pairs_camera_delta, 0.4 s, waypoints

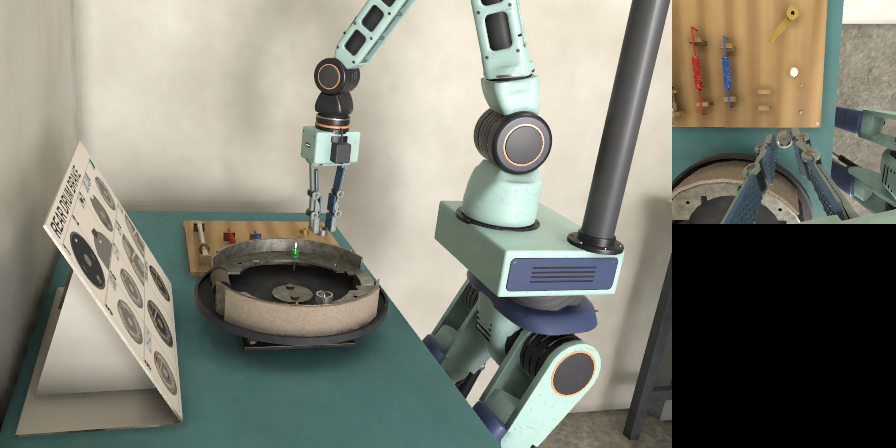R -26 -6 1317, -10 94 32, 87 -8 50, 23. Base. Camera 514, 9 -94 -32

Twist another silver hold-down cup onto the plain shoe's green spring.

position x=-32 y=-9 z=-90 rotation rx=+1.7 ry=-21.5 rz=-7.2 grip=-14 | base forward=+0 left=+0 turn_left=+0.0
